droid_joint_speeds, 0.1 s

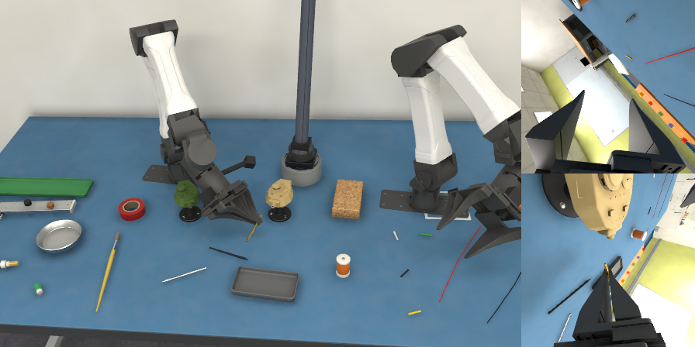R joints 36 -19 152 -2 71 53, 251 -48 62, 38 69 -62, -4 68 73, 4. L joints -53 -19 142 38 20 -26, 293 352 115, 81 -48 -32, 17 73 -66, 75. Camera 1135 231 897, -76 -23 -61, -24 97 -6

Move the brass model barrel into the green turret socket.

[-0.08, 0.00, -0.41, 0.83, 0.19, -0.63, 1.00, 0.00, 0.00, 0.00, 0.00, 0.00, 0.00, 0.00]
